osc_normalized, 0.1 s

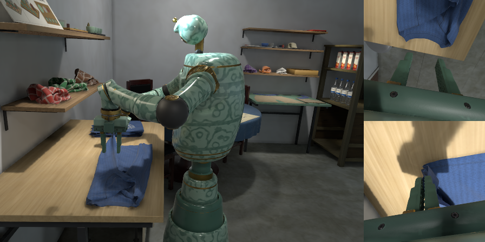R 492 -290 888, 41 1 -91, -91 0 -41, 4. L 377 330 1024, 0 -1 -100, -100 -1 0, 41. Base. Camera 173 1282 1397, -5 -96 -26, -100 4 5

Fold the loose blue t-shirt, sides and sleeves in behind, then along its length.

[-0.053, -0.001, -0.045, 0.002, -0.074, 0.000, 0.91, 0.000, 0.000, 0.000, 0.000, 0.000, 0.000, 0.26, 0.000, 0.000, 0.000]
